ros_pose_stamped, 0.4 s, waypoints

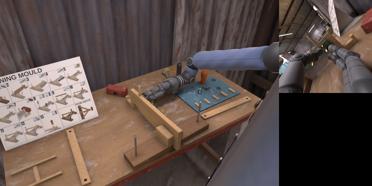R 801 -309 902, 2 100 -2, 62 -2 -78, 15, tips 0 -19 177, 15 18 178, -15 18 178. Base. Camera 58 247 1593, 67 -45 -59, -58 -82 -3
pose: {position: {x: 0.8014, y: -0.3086, z: 0.9024}, orientation: {x: -0.675, y: -0.230, z: -0.236, w: 0.660}}
gripper: {position: 0.0146}
thumb: {thumb_x: 0.0000, thumb_y: -0.0193, thumb_z: 0.1767}
index: {index_x: 0.0152, index_y: 0.0179, index_z: 0.1782}
middle: {middle_x: -0.0152, middle_y: 0.0176, middle_z: 0.1781}
base: {forward: 0.0000, left: 0.0000, turn_left: 0.000}

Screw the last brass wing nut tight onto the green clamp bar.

pose: {position: {x: 0.8068, y: -0.3093, z: 0.9006}, orientation: {x: -0.524, y: -0.484, z: -0.484, w: 0.507}}
gripper: {position: 0.0130}
thumb: {thumb_x: 0.0000, thumb_y: -0.0188, thumb_z: 0.1767}
index: {index_x: 0.0152, index_y: 0.0174, index_z: 0.1782}
middle: {middle_x: -0.0152, middle_y: 0.0171, middle_z: 0.1781}
